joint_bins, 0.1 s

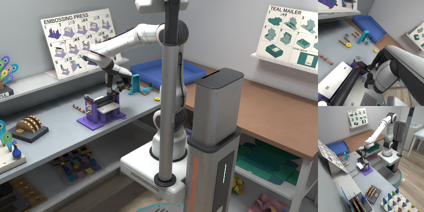R joints -10 -6 123 -64 85 86, 477 -66 135, 0 0 -100, 9 -100 0, 12, tips 24 44 154, 24 92 157, 9 62 104, -14 57 93, -30 55 84. Torso joints 401. Base. Camera -752 970 889, 60 -66 -46, -73 -68 2

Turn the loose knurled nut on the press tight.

134 127 128 128 124 125 18 128 128 128 128 128 128 128 128 128 128 128 128 128 128 128 128 128 128 128
